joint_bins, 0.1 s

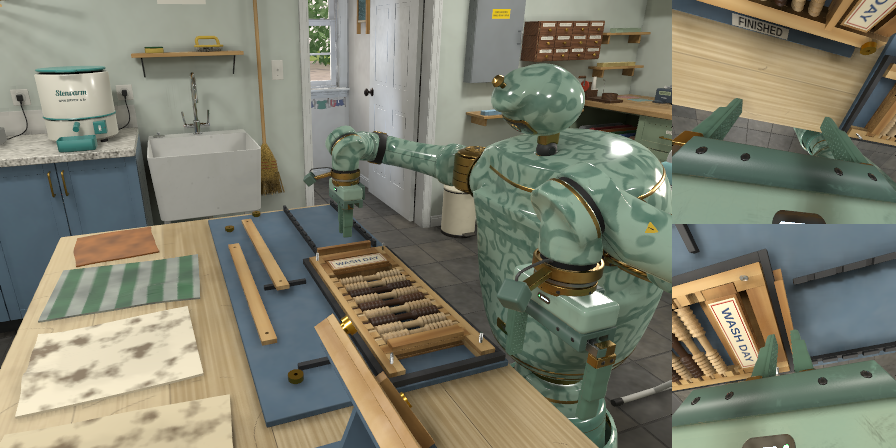R joints 104 69 -76 125 -126 127 12, 420 -303 965, 1 0 -100, -1 -100 0, 20. L joints 126 76 -87 115 163 -143 98, 414 378 1040, 0 -1 -100, 0 -100 1, 110. Torso joints 222. Base. Camera 803 748 1420, -30 -88 -37, -94 33 -1

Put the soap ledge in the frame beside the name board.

127 129 128 128 128 127 127 46 128 128 128 128 128 128 128 255 128 128 128 128
